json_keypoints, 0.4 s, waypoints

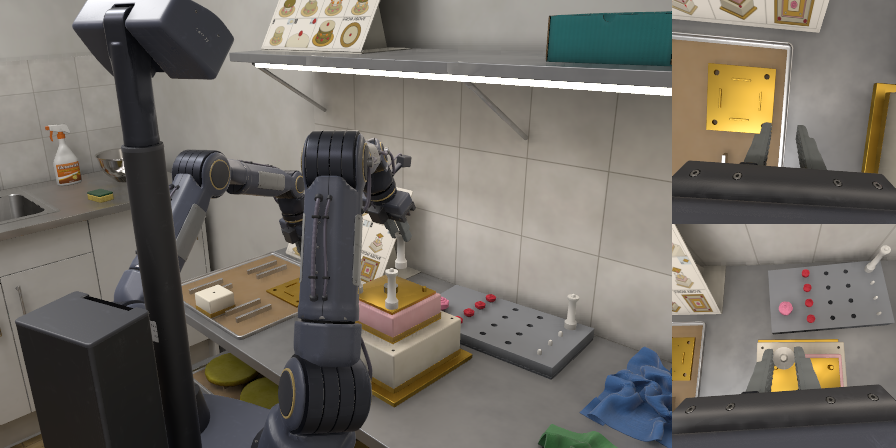R 601 -88 278, 48 -13 -87, -25 -97 0, 24. L 666 197 141, 24 -8 -97, -33 -94 0, 30. Base. Camera -572 -590 749, 82 47 -33, 48 -87 -3
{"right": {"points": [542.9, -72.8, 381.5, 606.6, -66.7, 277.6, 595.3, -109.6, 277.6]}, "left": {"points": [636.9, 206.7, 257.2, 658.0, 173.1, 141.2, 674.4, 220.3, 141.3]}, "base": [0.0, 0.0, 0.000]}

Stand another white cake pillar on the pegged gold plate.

{"right": {"points": [533.3, -48.1, 380.0, 593.6, -53.5, 276.0, 588.6, -72.9, 276.0]}, "left": {"points": [636.8, 206.8, 257.2, 657.9, 173.3, 141.2, 674.4, 220.5, 141.3]}, "base": [0.1, 0.2, 0.000]}
